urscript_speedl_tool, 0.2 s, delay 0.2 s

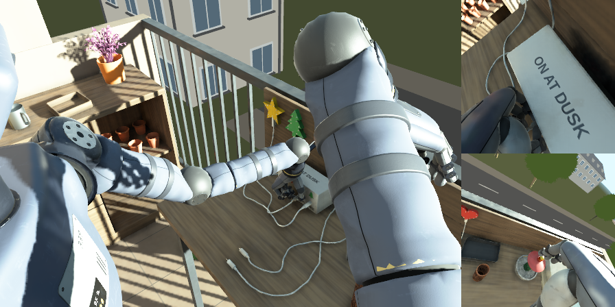R 187 337 373, 0 100 0, 98 0 21, 96, tips 15 -12 123, 21 106 124, 4 106 125, -13 107 122, -28 104 102. L 147 834 822, 31 90 -31, 57 -44 -70, 0, tips 17 -37 105, 19 -57 107, 7 -45 63, -10 -42 56, -22 -42 51. Base. Camera 1638, -5 61 79, 100 7 0

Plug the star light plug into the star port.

speedl(in_tool([0.000, 0.000, 0.000, 0.00, 0.00, 0.00]), a=5) # right
rq_move(0) # right
set_thumb([0.000, 0.000, 0.000]) # right
set_index([0.000, 0.000, 0.000]) # right
set_middle([0.000, 0.000, 0.000]) # right
set_ring([0.000, 0.000, 0.000]) # right
set_little([0.000, 0.000, 0.000]) # right
speedl(in_tool([-0.008, -0.002, -0.001, 0.00, 0.00, 0.00]), a=5) # left
rq_move(254) # left
set_thumb([0.000, 0.000, 0.000]) # left
set_index([0.000, 0.000, 0.000]) # left
set_middle([0.000, 0.000, 0.000]) # left
set_ring([0.000, 0.000, 0.000]) # left
set_little([0.000, 0.000, 0.000]) # left
set_base([0.000, 0.000, 0.00])
